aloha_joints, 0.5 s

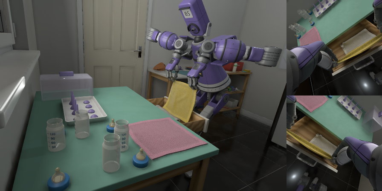R joints 136 6 -99 115 -96 82 -72, 361 96 917, -35 0 -94, 94 1 -35, 0, tips 15 42 123, 16 58 126, 3 56 125, -13 50 122. L joints 102 87 -66 137 80 -83 50, 360 288 917, -35 -1 -94, -94 -1 35, 0, tips 17 -43 123, 22 -59 126, 5 -56 125, -12 -50 122. Torso joints 357. Base. Camera 1076 985 1142, -46 -84 -30, -89 46 7
[1.775, 1.523, -1.149, 2.388, 1.398, -1.448, 0.878, 0.00, 0.017, -0.043, 0.123, 0.022, -0.059, 0.126, 0.005, -0.056, 0.125, -0.012, -0.050, 0.122, 2.374, 0.112, -1.727, 2.003, -1.670, 1.433, -1.255, 0.00, 0.015, 0.042, 0.123, 0.016, 0.058, 0.126, 0.003, 0.056, 0.125, -0.013, 0.050, 0.122, 0.357, 0.000, 0.000, 0.000]

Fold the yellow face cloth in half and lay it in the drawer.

[1.840, 1.500, -1.086, 2.365, 1.488, -1.541, 0.866, 0.00, 0.019, -0.068, 0.110, 0.020, -0.040, 0.118, 0.005, -0.047, 0.121, -0.012, -0.050, 0.122, 2.432, 0.126, -1.677, 1.980, -1.588, 1.460, -1.301, 0.00, 0.019, 0.068, 0.110, 0.020, 0.039, 0.118, 0.004, 0.047, 0.121, -0.013, 0.050, 0.122, 0.354, 0.000, 0.000, 0.000]
